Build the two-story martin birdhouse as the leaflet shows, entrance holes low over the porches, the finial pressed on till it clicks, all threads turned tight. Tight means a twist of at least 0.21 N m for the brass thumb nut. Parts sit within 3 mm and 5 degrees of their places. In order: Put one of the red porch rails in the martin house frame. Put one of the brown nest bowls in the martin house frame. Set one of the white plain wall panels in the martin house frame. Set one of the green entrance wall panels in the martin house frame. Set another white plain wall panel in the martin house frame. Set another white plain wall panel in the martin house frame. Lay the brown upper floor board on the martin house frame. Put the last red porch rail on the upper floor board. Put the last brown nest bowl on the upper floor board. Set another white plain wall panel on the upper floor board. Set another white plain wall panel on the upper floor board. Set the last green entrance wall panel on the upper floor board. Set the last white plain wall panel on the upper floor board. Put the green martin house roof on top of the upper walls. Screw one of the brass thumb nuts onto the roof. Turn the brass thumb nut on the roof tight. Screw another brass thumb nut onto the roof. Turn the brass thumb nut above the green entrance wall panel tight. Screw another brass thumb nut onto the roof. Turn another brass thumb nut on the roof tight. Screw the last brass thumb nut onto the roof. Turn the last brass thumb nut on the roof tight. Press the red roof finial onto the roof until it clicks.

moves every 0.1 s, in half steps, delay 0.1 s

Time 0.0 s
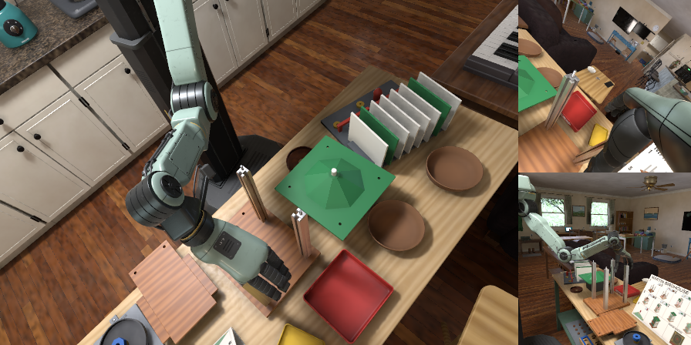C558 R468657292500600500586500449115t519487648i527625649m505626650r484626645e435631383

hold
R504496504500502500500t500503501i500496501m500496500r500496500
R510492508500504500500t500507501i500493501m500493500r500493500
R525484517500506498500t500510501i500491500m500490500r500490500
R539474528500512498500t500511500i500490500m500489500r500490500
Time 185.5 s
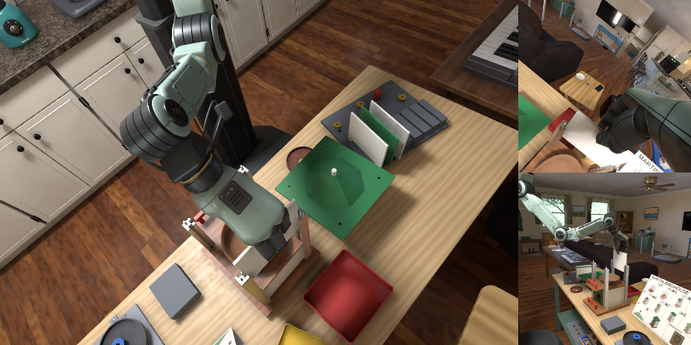C558 R480632299502600502577499436000t520546649i527566649m504565649r484566645e448599397

R500572502
R500562500
R500552500
R500536502
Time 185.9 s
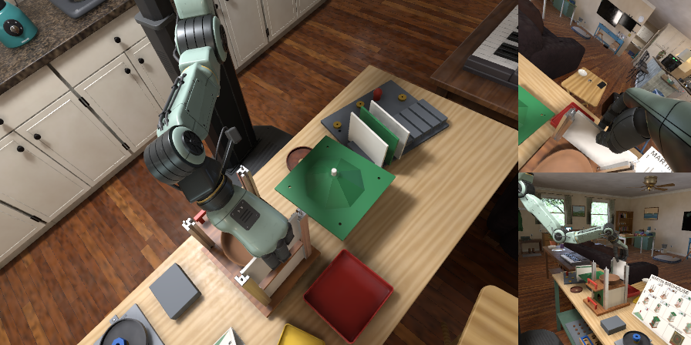C558 R479647299502600502577499436000t520546649i527566649m504565649r484566645e448601399

R500522502
R500508500
hold
hold
Rt500501500i500498500m501499500
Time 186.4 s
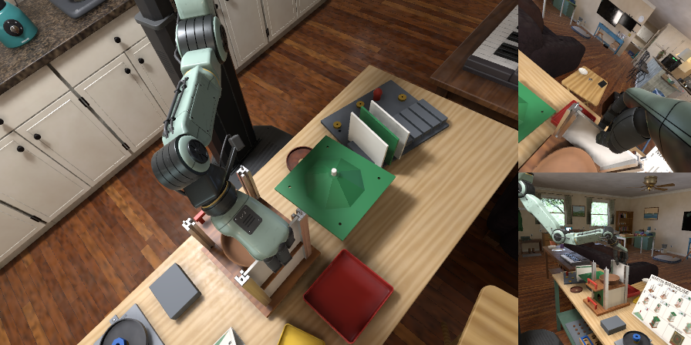C558 R479649299502600501577499436002t520545649i527567650m504565649r484566645e448602400

Rt499500500i500499500m500499500
Rt500499500i500501500m500501500r500501500
hold
Rt500500499i500501499m500501499r500502500
Ri500501500m500501500r500502500
Rt500496500i500505500m500505500r500505500
Rt500495500i500505501m500505501
R500496500t500496500i500504500m501504501
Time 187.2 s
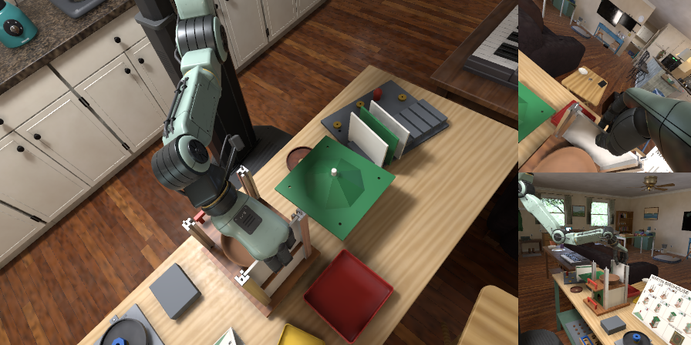C558 R479650299502600501577499436007t520543649i527569650m504568649r484569645e448602400

R500486500t500499500i500501500
R500472500i500499500r500501500
R500456500
R504448502500498500500
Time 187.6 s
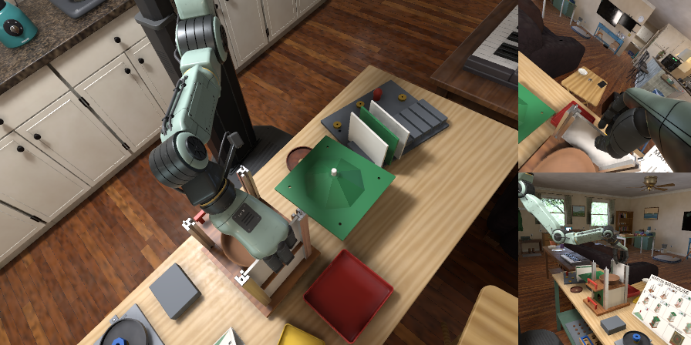C558 R479645299503600501577499436013t519540649i527573650m505572650r484572645e448602399

R516456505500496500500
R534470510502492500500
R561480521502484502500
R583486530502480502500
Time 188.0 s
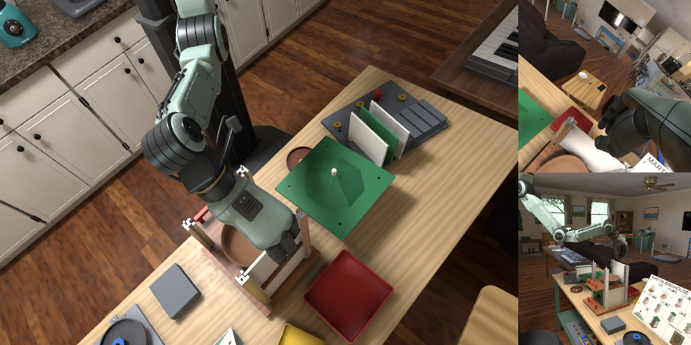C558 R485637301502600501580499440013t519540649i527572650m505572650r484573645e452600398

R602494544502474500500
R611504555502472500500
R607514567502472500500
R601522574502472500500
